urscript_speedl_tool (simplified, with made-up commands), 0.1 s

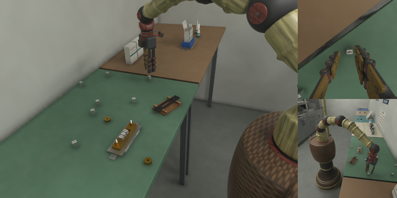R -35 541 1093, -1 100 0, 54 1 -84, 36. Base. Camera 618, -4 57 82, 100 7 0

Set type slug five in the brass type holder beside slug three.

speedl(in_tool([-0.008, 0.005, 0.000, 0.00, 0.00, 0.00]), a=5)
rq_move(186)
set_base([0.000, 0.000, 0.00])
